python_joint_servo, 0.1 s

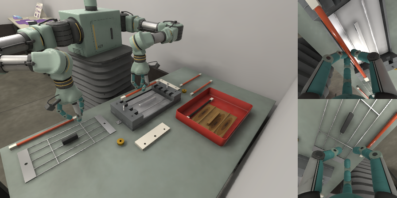R joints 91 87 -96 138 -126 102 31, 295 -379 84, 1 3 -100, -98 21 0, 33, tips 0 -24 147, 21 12 146, -21 12 146. L joints 89 9 -92 113 -130 107 59, 383 -42 91, 6 -2 -100, 98 -20 6, 5, tips 0 18 146, 5 -4 145, -6 -4 145. Torso joints 342. Base. Camera 809 -618 525, -44 69 -58, 83 56 3
right.servo_j([1.582, 1.510, -1.682, 2.403, -2.194, 1.781, 0.549])
right.gripper.move(0.033)
right.move_thumb(0.000, -0.024, 0.147)
right.move_index(0.021, 0.012, 0.146)
right.move_middle(-0.021, 0.012, 0.146)
left.servo_j([1.548, 0.152, -1.605, 1.972, -2.262, 1.862, 1.028])
left.gripper.move(0.005)
left.move_thumb(0.000, 0.018, 0.146)
left.move_index(0.005, -0.004, 0.145)
left.move_middle(-0.006, -0.004, 0.145)
torso.move(0.342)
base.move(0.000, 0.000, 0.000)

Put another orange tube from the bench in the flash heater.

right.servo_j([1.531, 1.738, -1.706, 2.432, -2.224, 1.726, 0.374])
left.servo_j([1.529, 0.140, -1.621, 1.975, -2.278, 1.853, 1.042])
left.gripper.move(0.002)
left.move_thumb(0.000, 0.002, 0.138)
left.move_index(-0.013, 0.007, 0.132)
left.move_middle(0.010, 0.006, 0.133)
